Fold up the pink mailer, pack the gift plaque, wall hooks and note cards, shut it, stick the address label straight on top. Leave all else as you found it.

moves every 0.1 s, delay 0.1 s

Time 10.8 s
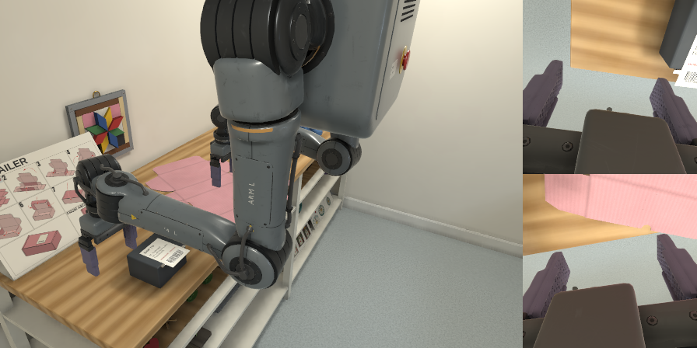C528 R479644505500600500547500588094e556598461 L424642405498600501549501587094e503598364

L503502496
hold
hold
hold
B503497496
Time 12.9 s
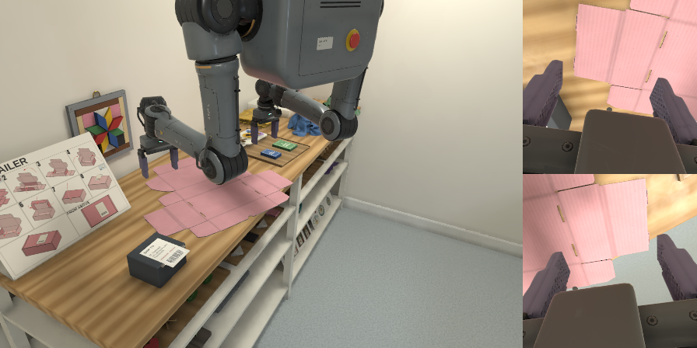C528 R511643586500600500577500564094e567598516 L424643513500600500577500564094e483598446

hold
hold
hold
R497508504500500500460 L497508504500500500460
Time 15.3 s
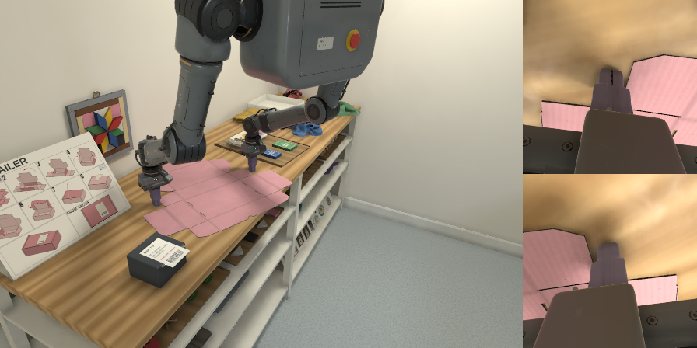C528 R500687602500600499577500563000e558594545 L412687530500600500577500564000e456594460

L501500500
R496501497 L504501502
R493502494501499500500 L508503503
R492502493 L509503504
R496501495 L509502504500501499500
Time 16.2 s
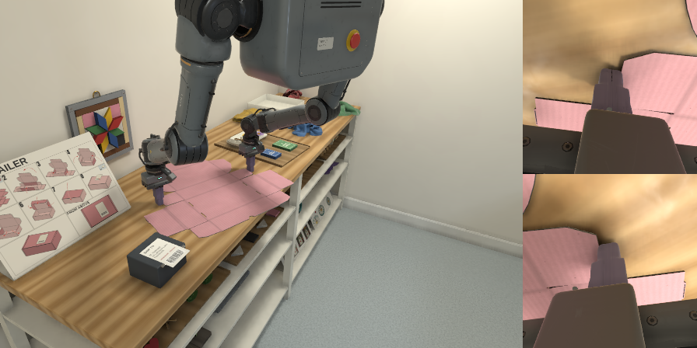C528 R498684600501600501577499564000e558595543 L415684531499600499577501564000e458594460

R493485496 L506485505
R493484495 L507484506
R491483493 L509483508
R492486494 L509486507
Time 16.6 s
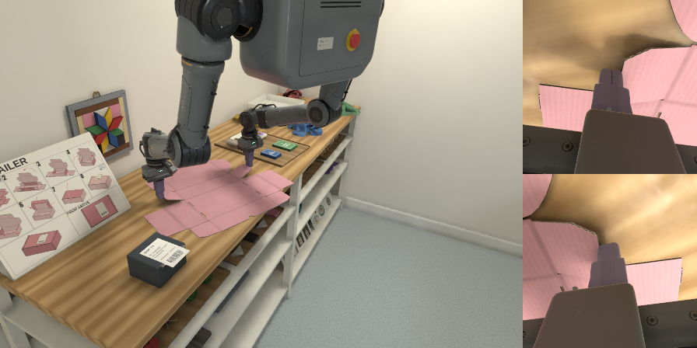C528 R496678599501600501577499564000e559595541 L416678532499600499577501564000e460595459

R503503502 L498503498
R514521511 L486520490
R514526510 L487525491
R505520505 L495521497
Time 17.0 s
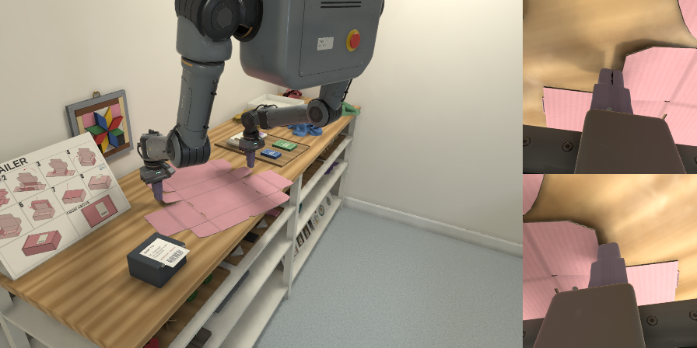C528 R499682601501600500577499564000e559595542 L414682530500600500577500564000e459595459

R497511498 L503512502
R492501494 L508501506
R491489494 L508489507
R493481494 L507482505
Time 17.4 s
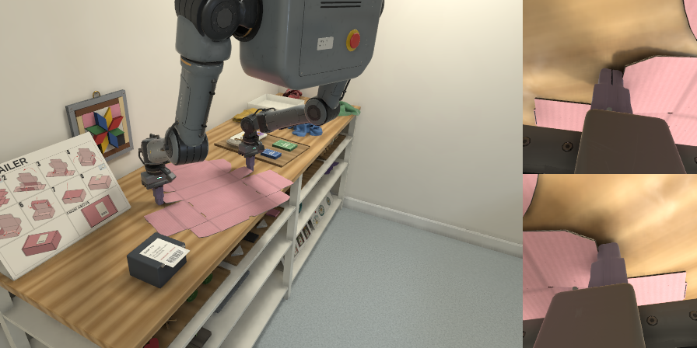C528 R497684600501600500577499564000e558595543 L415684531500600500577500564000e458594460

R490479492 L510479507
R487479490 L513479510
R484482487 L517481513
R480485485 L521484515
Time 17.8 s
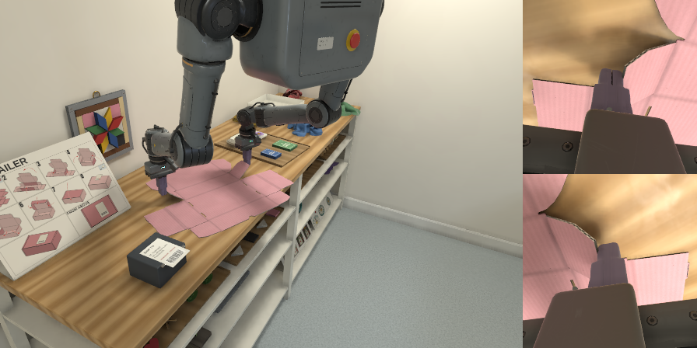C528 R492674596501600501577499564000e558596539 L420675535500600500577500564000e462595459

R476491481 L525490519
R474496479 L528497520
R474501479 L528501521
R475505480 L525505519
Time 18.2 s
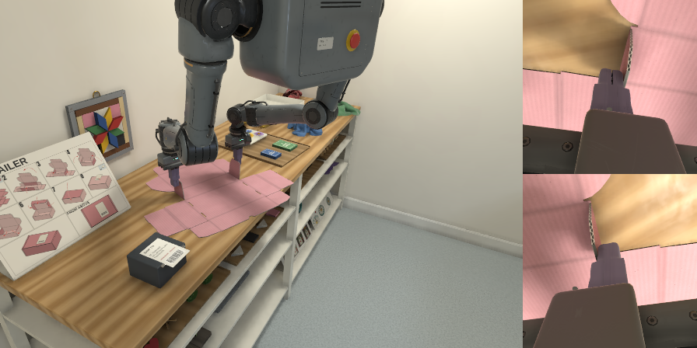C528 R482672587500600500577499564000e554595537 L431672544500600500577500564000e464595464

R477511482 L522511517
R480516485 L520516515
R485519489 L515519511
R490520492 L511520508500500500500
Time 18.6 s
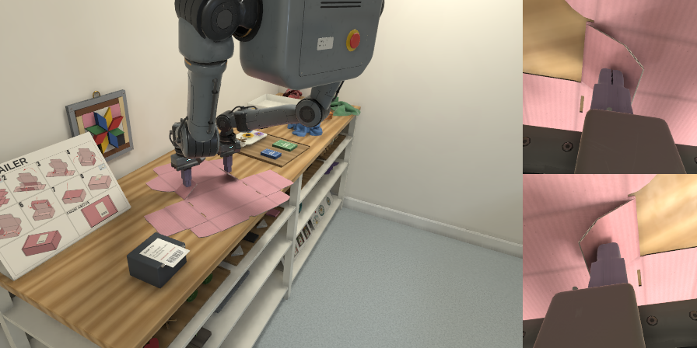C528 R473679580501600500577499564000e547593538 L439679551500600500577500564000e465593470

R494515496 L506516504
R497510498 L503509502
L501504500
hold
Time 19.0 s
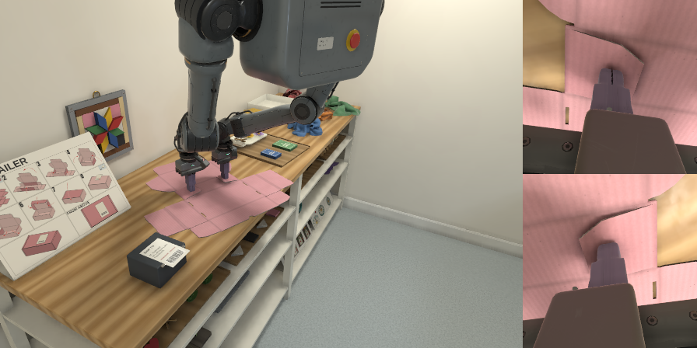C528 R472684579500600500577499564000e544592539 L441684552500600500577500564000e464592473

hold
R507479498 L501479495
R515460496 L501460486
R530469489 L505468469
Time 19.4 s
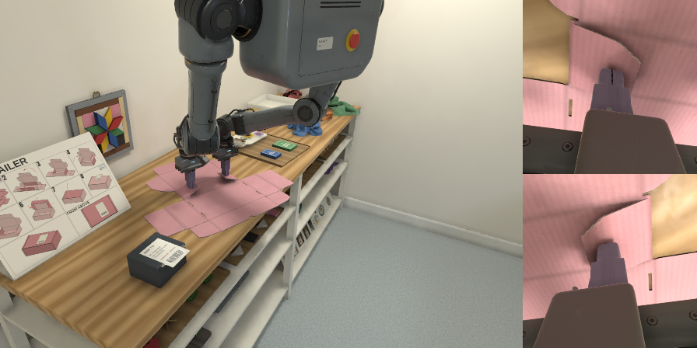C528 R475674578500600500577500564000e551595536 L441675550500600500577500564000e467594467

R541486483 L507486455
R549498478 L508498447
R550503479 L507503447
R549506481 L505506447
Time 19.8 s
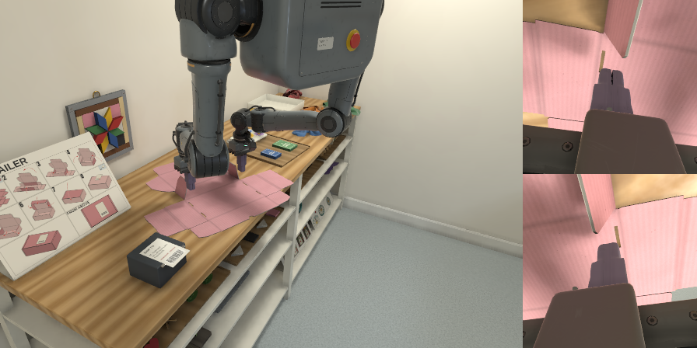C528 R495671571500600500577500564000e570598524 L445671529500600500577500564000e474598445

R550508482 L504508447
R550509483 L503509447
R550509484 L503509447
R550509484 L503508448
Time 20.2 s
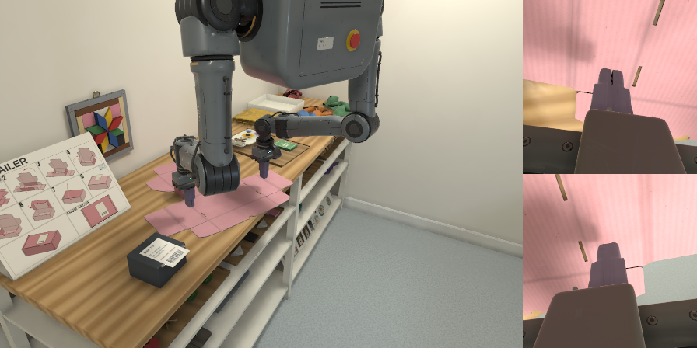C528 R517675564500600500577500564000e587596512 L447675505500600500577500564000e482596425

R548510484 L503509450
R540514487 L502514458
R529518490e518493492 L502519469e502493480
R516521495e510497502 L501521484e495497491
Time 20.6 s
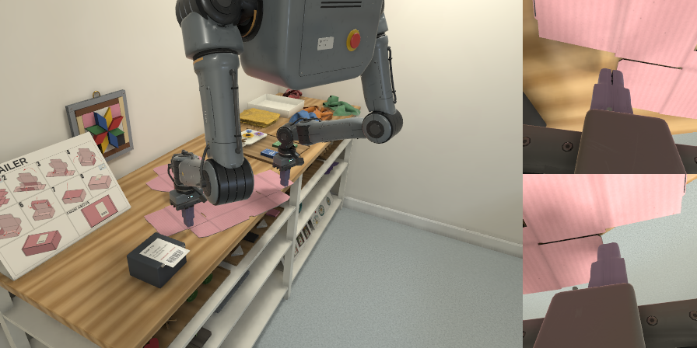C528 R534680559500600500577500564000e597593505 L449680488500600500577500564000e487593414

R505521497e502500507 L502521494e493500500
R497514497e499501506 L504513502e494502503
R494505495e499501503 L505505504
R494501495e500501501 L507502505
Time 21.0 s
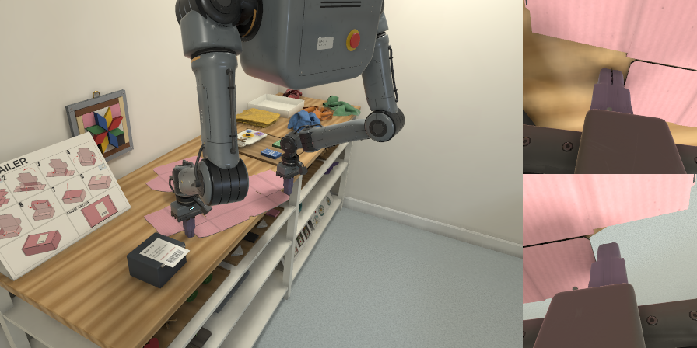C528 R535687556500600500577500564000e599592507 L450687486500600499577501564000e484592412

R497499498e500501501 L508501506
R499495500e500500499 L507498505
R499492499e501499497 L505494504
R496490497e501498495 L504489503
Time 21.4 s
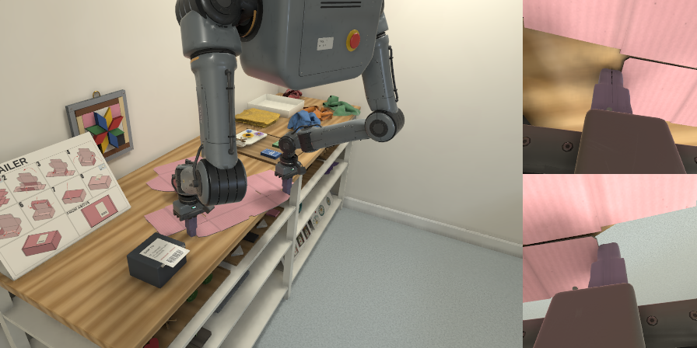C528 R535686557501600501577499564000e600592507 L452685487499600499577501564000e484592412

R495488496e501498494 L505487504
R494485496e501498494 L506485505
R493484494e501499493 L507484506
R492483493e500499493 L509483507
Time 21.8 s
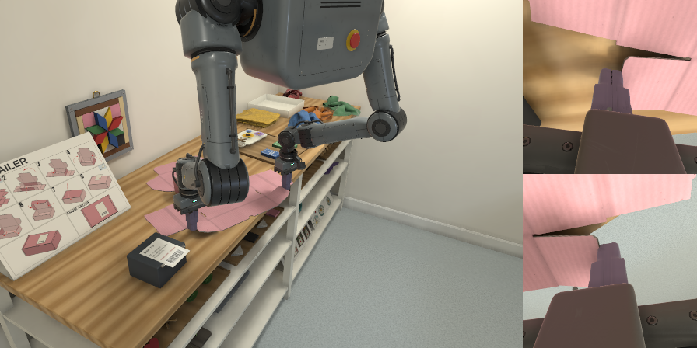C528 R533679556501600501577499564000e601591505 L453679488499600499577501564000e485592410

R493486493e500499494 L509486507
R504503502e497500496 L498502498
R515520511e495501499 L486519489
R513525510e495502504 L487525490
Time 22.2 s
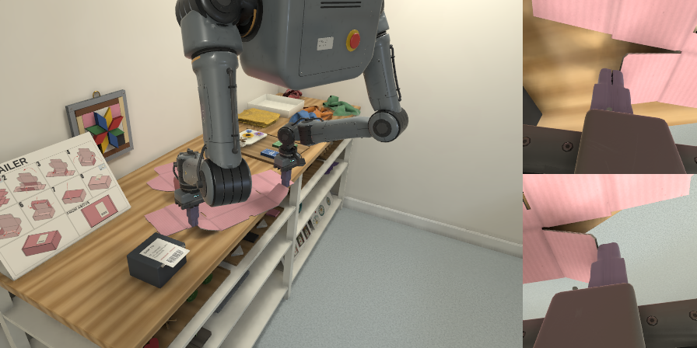C528 R534679556501600501577499564000e601591504 L452678487500600499577501564000e486592410

R504521504e497503507 L495521497
R497511498e499502505 L504511503
R493501494e500500502 L508501506
R492490493e502498498 L508490506
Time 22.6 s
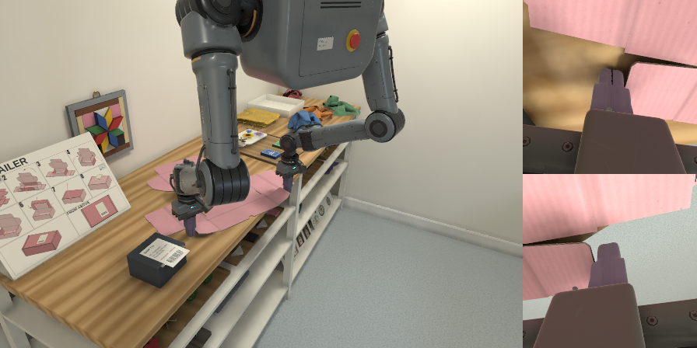C528 R535686557500600500577500564000e599592506 L451686487500600500577500564000e485593412

R493481495e503498495 L507481506
R490478492e502498494 L510478508
R487479489e502499496 L513479510
R484481487e502499500 L516481513
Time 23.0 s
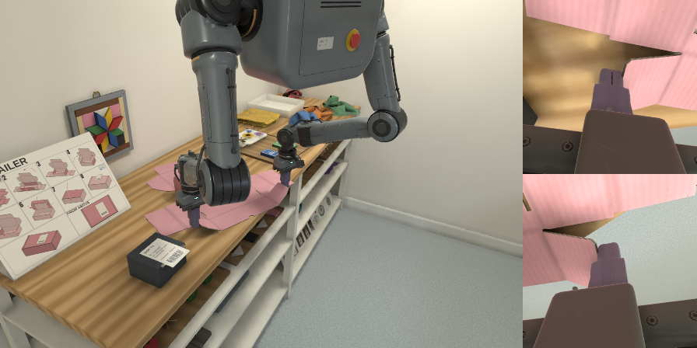C528 R532678554501600501577499564000e600591505 L454678489500600499577501564000e486592411

R481485484e501501504 L520484515
R477491481e500502510 L525490519
R474496480e497504515 L528496521
R473500480e493505516 L527501521
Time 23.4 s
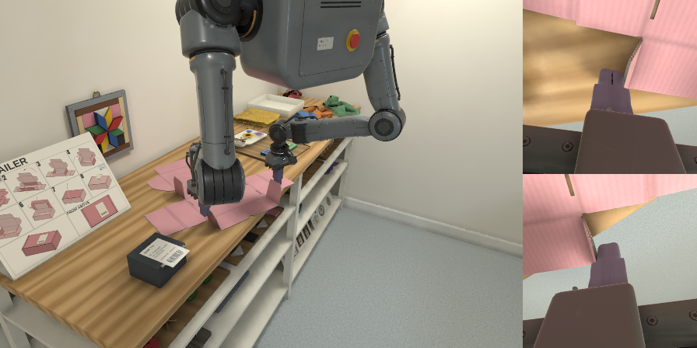C528 R521672545500600501577499564000e601592509 L465672498500600500577500564000e482593413

R474505480e491506515 L525505519
R477511482e488506513 L523511517
R480516485e486505509 L520516515
R485519489e486504505 L515519512
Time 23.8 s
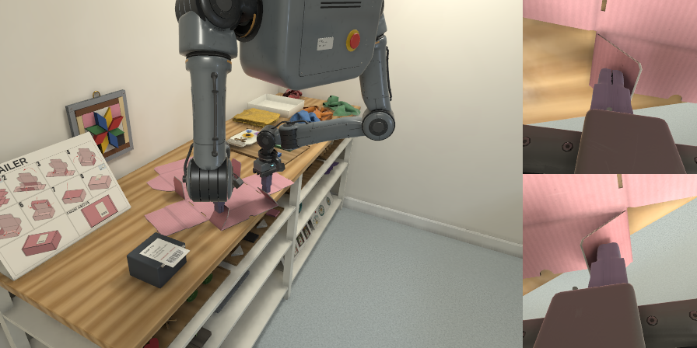C528 R513676538501600501577499564000e597594514 L474675505500600499577501564000e478595418

R489520492e488503503 L510520508
R494515495e492502501 L506516504
R497509497e496501500 L503509502
R500505498e499500499 L501504501
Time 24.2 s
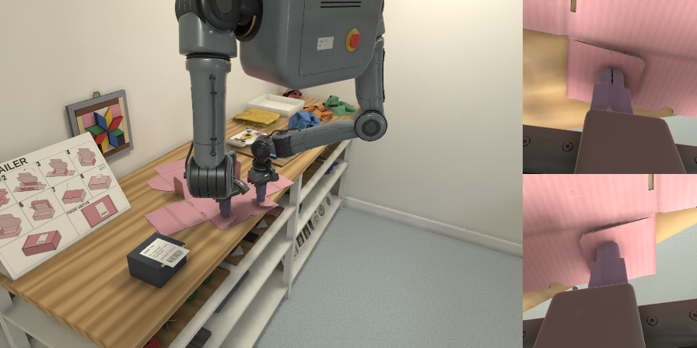C528 R509683535500600501577499564000e591596516 L477683509500600500577501564000e477596424

Re500500499 L501501500
hold
hold
R500500500
R500490502 L498490500
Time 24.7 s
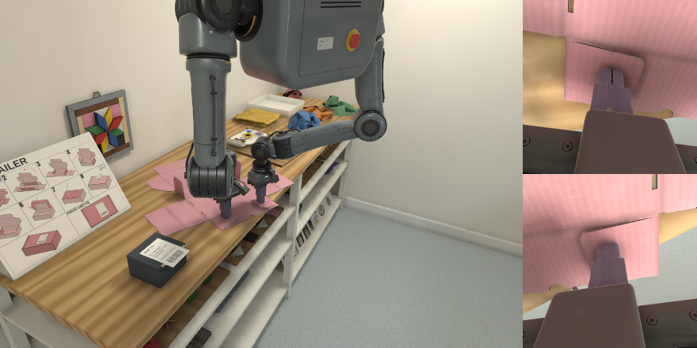C528 R509684535500600500577500564000e591596516 L478683509500600500577500564000e477596424

R501472506 L495472500
R501466515 L486466503
R499474527 L474474509
R496485537 L464485514
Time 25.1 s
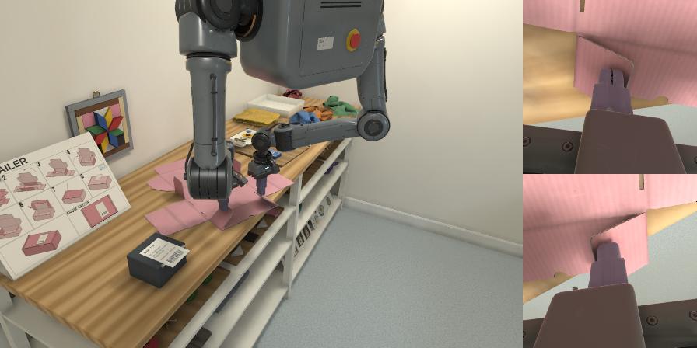C528 R509673539500600500577500564000e592595515 L473672509500600500577500564000e478596422

R495493543 L460494516
R502499544500500500540 L458500509500500500540
R515502542499500501540 L456503496501500499540
R525504539499500502540 L456504486501500498540
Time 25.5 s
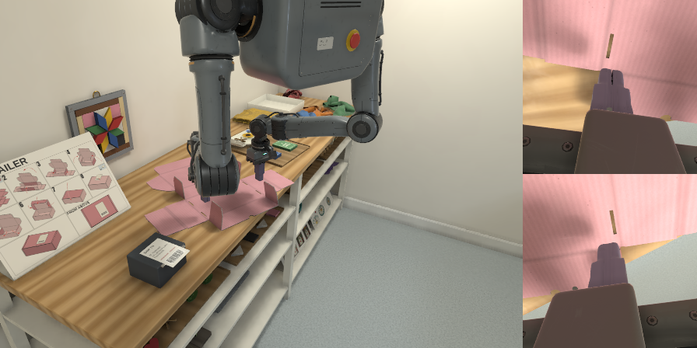C528 R508670558500600500577500564000e584597513 L455670513500600500577499564000e482597429

R527505538499500502540 L456505483501500499540
R526504540499500501540 L454504486501500499540
R526503540499500501540 L453503486501500499540
R525511536499500502529 L459511485501500499540
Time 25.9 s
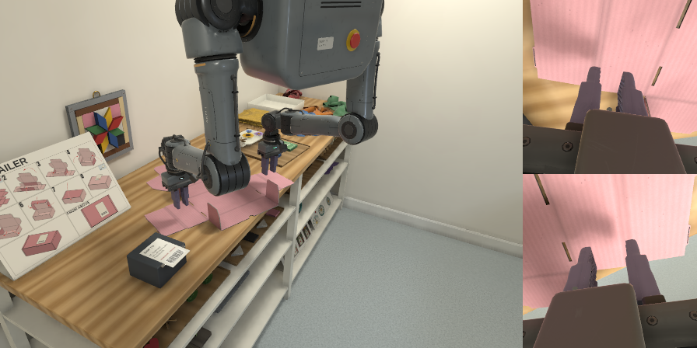C528 R519672576497600497577504564048e577598511 L435672506503600502577496564036e485598434

R522524527 L468524485501500499530
R516524517500501501500 L480524489501499499500
R508512509 L491511496
R501502502500500500500 L498502499500500500500
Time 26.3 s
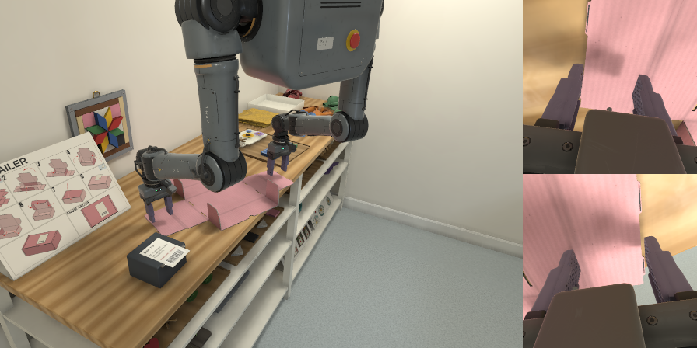C528 R527680587495600496577507564070e574598516 L423680500505600504576493564068e482598438

hold
L500500500
hold
hold
hold
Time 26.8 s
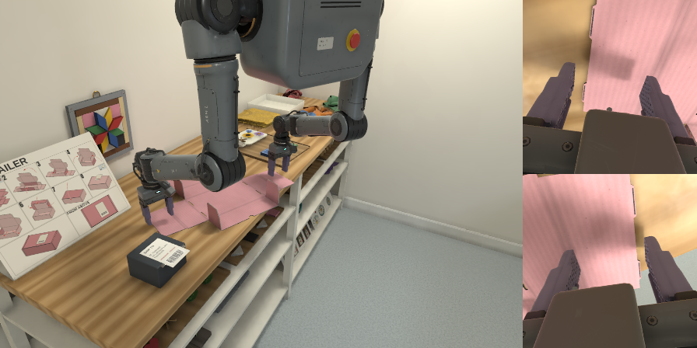C528 R527680587495600496577507564070e574598516 L423680500505600504577494564070e481598438

R500510501 L500510503
R501519502 L500519505
R499515500 L502514505500501500500
R496506497 L504505504
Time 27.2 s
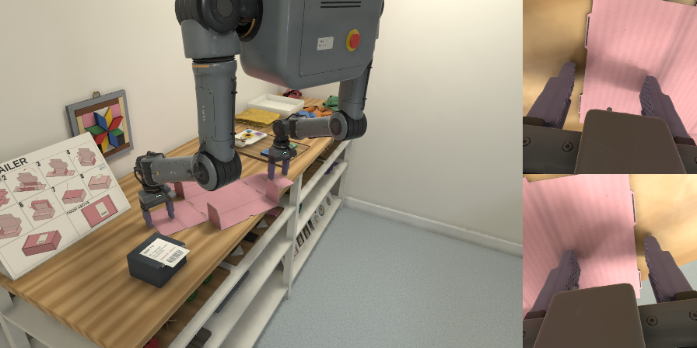C528 R527685587495600496577507564070e574598518 L423685501505600504577494564070e479598439

R495502496 L506502504
R494500495 L507501505
R495498496 L505498503
R498495498 L503495502
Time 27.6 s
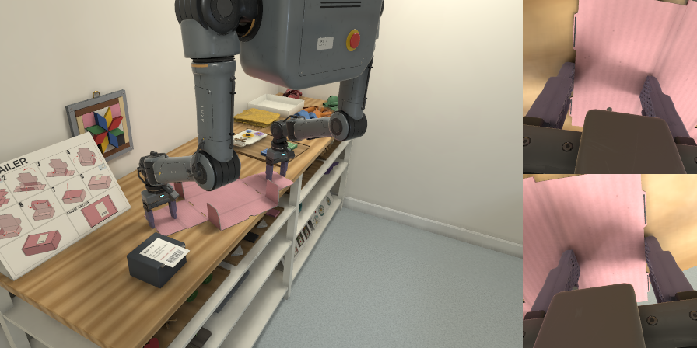C528 R525686586495600496577506564071e575598518 L425686503505600503577494564071e478598439

R498491498 L503491503
R497488497 L504488503
R495485496 L506485504
R493482495500500500500 L507482505
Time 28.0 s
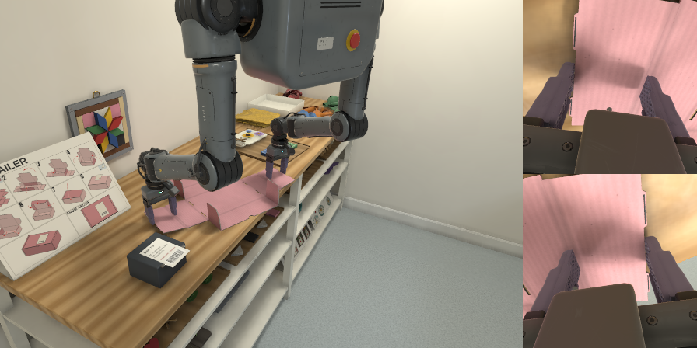C528 R525681585496600496577506564071e575598516 L425680503504600503577495564071e481598438

R491482493 L509483506500500500500
R490484492500500500500 L511485508500500501500
R489487491501500499500 L512487508500500501500
R491491493 L510491506500501500500
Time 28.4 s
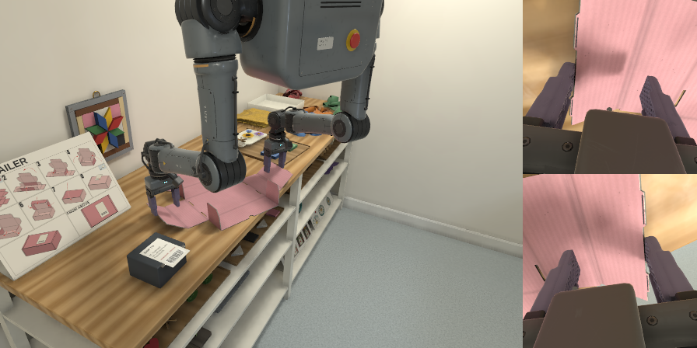C528 R522673583498600498578503563071e577598514 L428673506502600502577497564071e482598436

R503502502499499502500 L498502498501501498500
R514515510497499504500 L486515489502500496500
R516527512 L484527487502500497500
R512531510 L488532490
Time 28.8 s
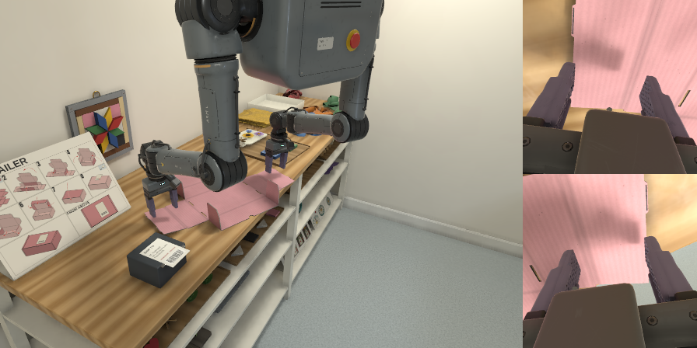C528 R525679586495600496577506564070e574598515 L425679502505600503577494563070e482598438

R506523504 L495524496
R499512498 L501511502
R495503496 L505502504
R495497496 L506497504
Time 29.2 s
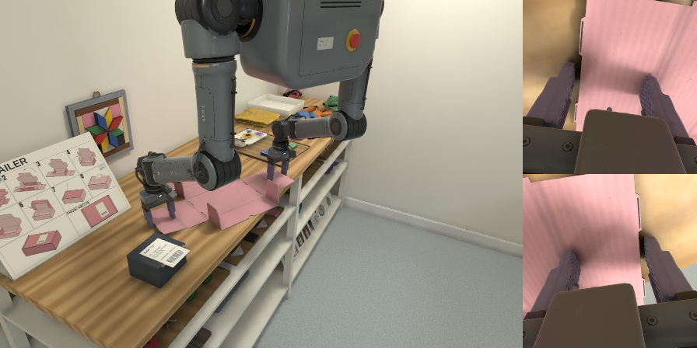C528 R526686586495600496577507564070e574598518 L424685502505600504577494563070e479598439

R496490497 L505490503
R496485497 L503485502
R494483495500500500500 L506483504
R491482493501500499500 L508482506499500501500
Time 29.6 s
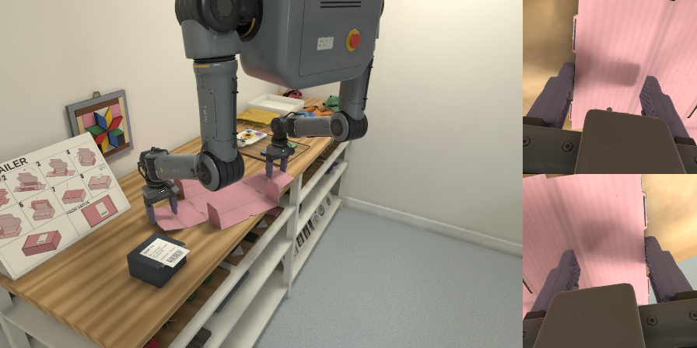C528 R524680585495600496577506563070e575598515 L426680504505600504577494563071e482598438

R488482491501500498500 L512482509499500502500
R486484489501500498500 L514484511499500502500
R483487487501499499500 L517487512498500502500
R482490485501499499460 L519490514499501501460
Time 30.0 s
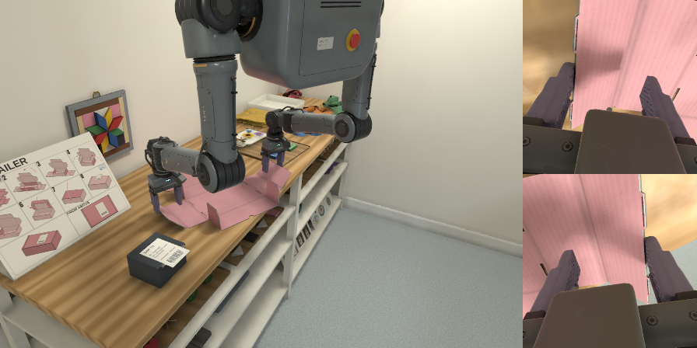C528 R519672581499600499577501564071e578598515 L431672508501600500577499564071e481598435

R483494486501500499460 L517494512499501501460
R487498489500500499460 L514497510500500500460
R493500495 L507500505
R501502501 L500503499500500500460
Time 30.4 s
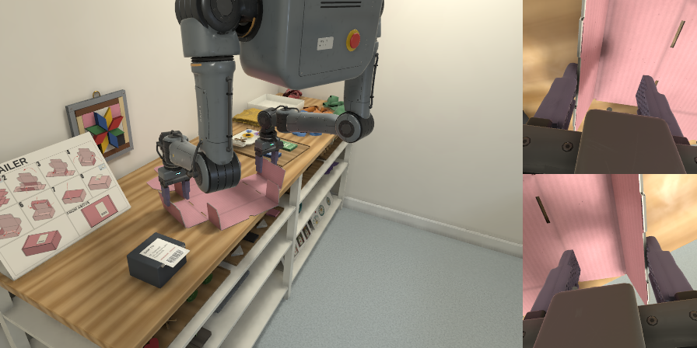C528 R514671577501600500577499564060e579598516 L436670512500600500577500564048e480598435

R504504503500500501460 L496504496500500500460
R505504503500500501460 L495504496500500500467
R506504504500500500469 L495504496
R505504503 L495504496
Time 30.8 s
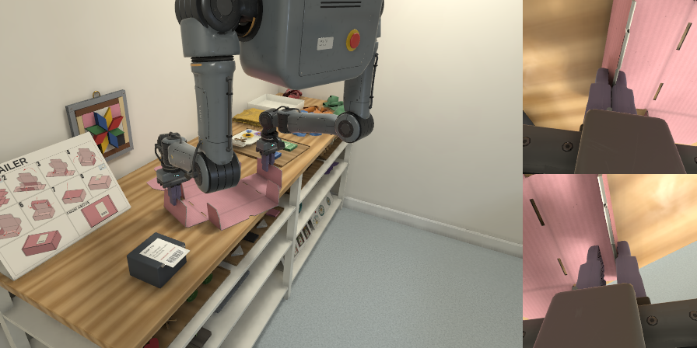C528 R516672578500600500577500564010e579598516 L434672510499600499577501564002e479598434

hold
hold
hold
R499494499 L500494500
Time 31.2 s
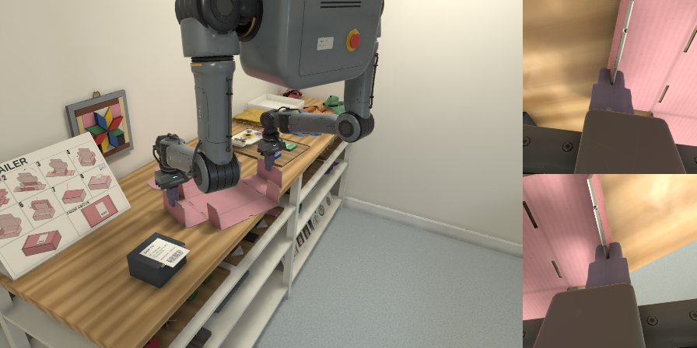C528 R517673579501600501577499563002e580598516 L433673509499600499577501564002e479598434

R499486499 L500486500
R498482498 L502482501
R496480497 L504480503
R493478495 L507478507
